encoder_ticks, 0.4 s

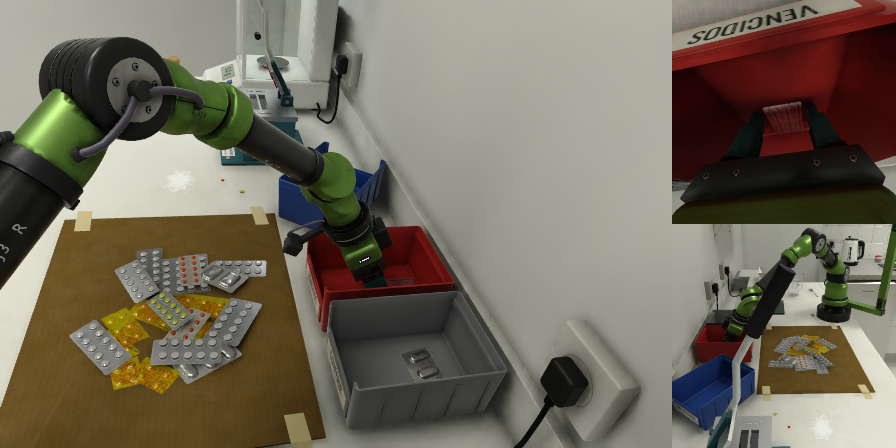R joints -10 52 -20 79 -17 36 42, 586 -99 22, 33 -34 -88, 71 70 0, 60. Camera 27 -295 539, 73 37 -58, 52 -84 12
1939,2644,1822,2942,1851,2454,2530,60

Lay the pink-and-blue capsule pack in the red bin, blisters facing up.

1734,2701,1600,3063,1841,2226,2803,60
